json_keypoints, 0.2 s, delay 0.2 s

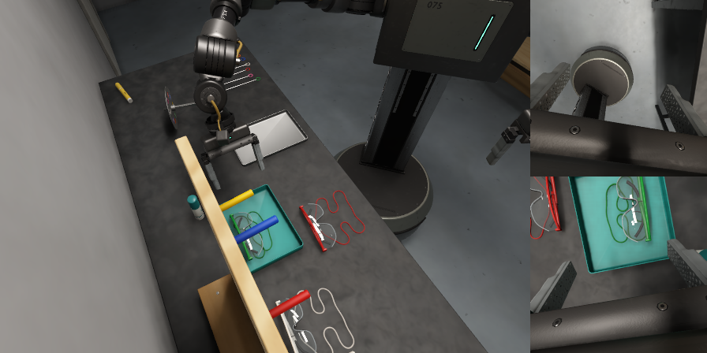R 650 -426 141, 34 35 -87, 71 -70 0, 110. L 490 165 235, 0 -1 -100, 37 -93 1, 110. Camera 1060 -180 807, -52 -22 -82, -32 94 -5
{"right": {"points": [608.8, -468.0, 245.5, 603.4, -380.2, 141.2, 696.0, -471.5, 140.5]}, "left": {"points": [489.6, 166.1, 355.0, 513.9, 105.2, 235.3, 465.4, 225.8, 234.7]}}

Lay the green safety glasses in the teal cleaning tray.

{"done": true}
